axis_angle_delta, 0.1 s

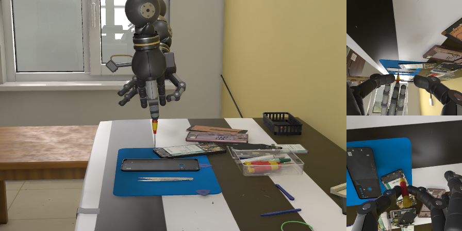R 331 95 799, 11 9 -99, -3 100 9, 5, tips 0 -12 144, 23 78 145, 0 11 146, -23 78 145. L 348 270 788, 0 -71 -71, 100 0 0, 29, tips 0 24 129, 23 -102 129, 0 -23 131, -23 -103 129. Base. Camera 321 -1054 1051, 4 97 -22, 100 -4 0

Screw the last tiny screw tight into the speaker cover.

right position: 0.1 -0.1 -0.2; rotation: 0.00 -0.02 -1.00 21.5; gripper: 0.0; thumb: 0.0 1.8 -0.9; index: 0.0 0.0 0.0; middle: 0.0 -2.9 -1.6; ring: 0.0 0.0 0.0
left position: 0.0 0.0 0.0; rotation: 1.00 0.07 0.02 0.1; thumb: 0.0 0.0 0.0; index: 0.0 0.1 0.1; middle: 0.0 0.0 0.0; ring: 0.0 0.0 0.0
base: 0.0 0.0 0.0
